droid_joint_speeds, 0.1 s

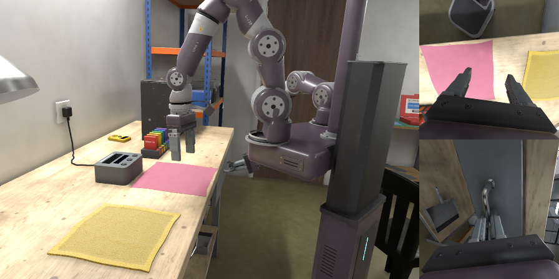R joints 13 76 32 89 -48 -79 78, 471 -113 49, 72 58 -37, 30 22 93, 11. L joints 44 10 13 132 -4 30 -19, 236 370 282, -8 -3 -100, -38 92 0, 76. Torso joints 769. Base. Camera -432 884 562, 71 -66 -27, -67 -74 4

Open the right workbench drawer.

[0.92, 0.01, 0.21, 0.16, -0.80, 0.03, -0.48, 1.00, -0.01, 0.00, 0.00, 0.00, 0.00, 0.00, 0.01, 0.19, 0.001, -0.003, -0.003, 0.00]
